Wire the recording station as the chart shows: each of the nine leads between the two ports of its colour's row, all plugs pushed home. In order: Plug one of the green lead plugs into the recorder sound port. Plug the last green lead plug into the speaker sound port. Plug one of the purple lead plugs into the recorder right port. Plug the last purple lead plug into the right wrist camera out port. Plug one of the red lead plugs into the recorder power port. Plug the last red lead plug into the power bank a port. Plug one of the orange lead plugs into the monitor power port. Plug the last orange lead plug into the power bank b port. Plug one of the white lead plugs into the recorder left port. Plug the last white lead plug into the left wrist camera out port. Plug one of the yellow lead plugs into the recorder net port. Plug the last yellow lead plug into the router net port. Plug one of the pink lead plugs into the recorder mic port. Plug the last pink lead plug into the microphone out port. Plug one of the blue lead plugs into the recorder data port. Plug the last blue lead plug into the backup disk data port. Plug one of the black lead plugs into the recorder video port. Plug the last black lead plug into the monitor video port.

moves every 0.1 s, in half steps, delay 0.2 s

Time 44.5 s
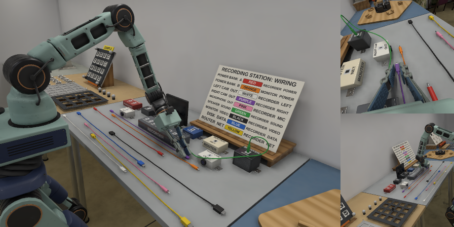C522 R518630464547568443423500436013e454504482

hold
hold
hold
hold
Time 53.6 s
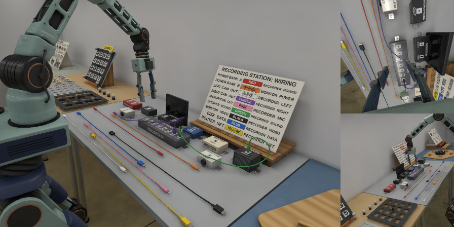C522 R471592532508599493570499571060e420475480

R418520576531492533500
R418526576531492533500
R420530576529494532500
R422536575526494531500
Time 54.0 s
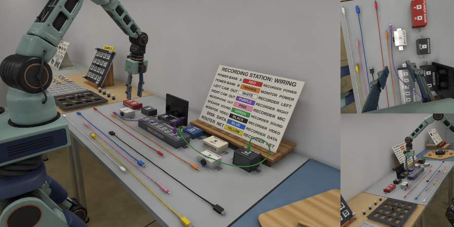C522 R453596549484597515566499575060e427476478

R421546573526496529500
R425554570523496527500
R440552556517496520500
R455550542512498514500
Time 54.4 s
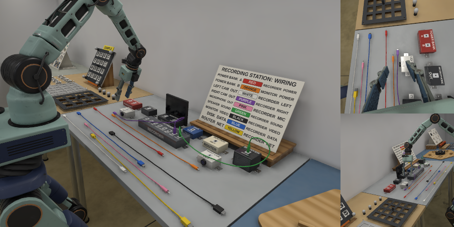C522 R436605564463588530563500578060e436486483

R472542528
R482532517
R490522511
R495512505
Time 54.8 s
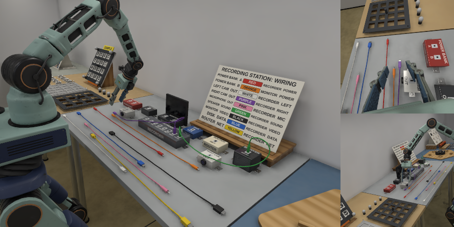C522 R428614571457584533562500579060e440494487

hold
hold
hold
hold
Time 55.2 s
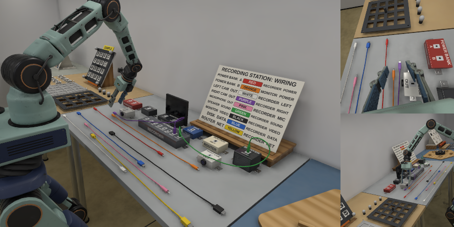C522 R428616572458584534562500578060e440495488

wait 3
R497512503500500500462
R494524508
R492534510
R492538508500502500500
R493540506
